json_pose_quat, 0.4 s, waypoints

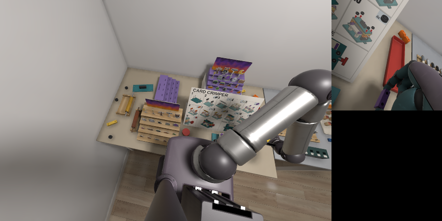R 283 -375 94, 0 0 -100, 99 -14 0, 20, tips 15 22 124, 15 68 126, 7 45 62, -10 42 56, -22 42 51. Base. Camera 2 163 880, 42 8 -90, 19 -98 0
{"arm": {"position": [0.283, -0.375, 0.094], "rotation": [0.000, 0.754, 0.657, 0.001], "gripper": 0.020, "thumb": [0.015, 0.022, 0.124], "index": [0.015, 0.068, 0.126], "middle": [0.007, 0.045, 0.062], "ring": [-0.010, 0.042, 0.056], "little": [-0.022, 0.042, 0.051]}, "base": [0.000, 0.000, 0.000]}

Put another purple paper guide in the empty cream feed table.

{"arm": {"position": [0.260, -0.354, 0.179], "rotation": [0.001, 0.898, 0.440, 0.001], "gripper": 0.004, "thumb": [0.016, 0.034, 0.122], "index": [0.016, 0.057, 0.123], "middle": [0.007, 0.045, 0.063], "ring": [-0.011, 0.042, 0.056]}}
